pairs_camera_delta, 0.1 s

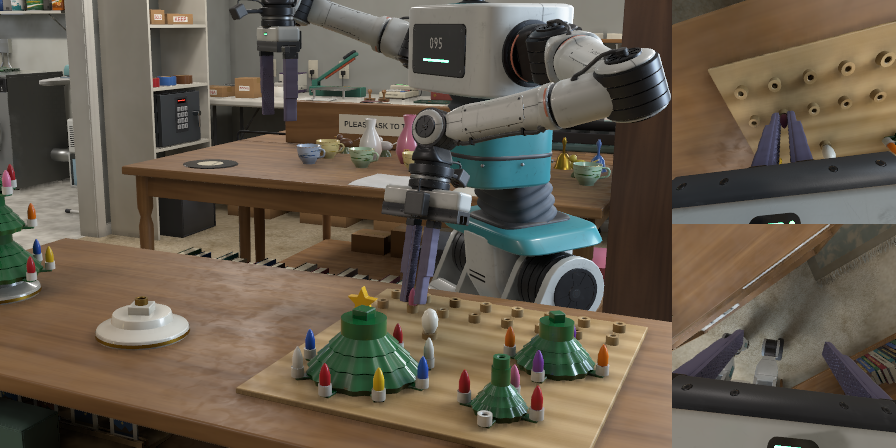R -114 -224 1721, 0 97 23, -38 -21 90, 128. L 120 110 1332, -14 99 0, 85 12 -52, 12. Base. Camera 1203, 0 -97 -23

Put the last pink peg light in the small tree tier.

L: position x=+0 y=-6 z=-1 grip=-3 | base forward=+0 left=+0 turn_left=+0.0
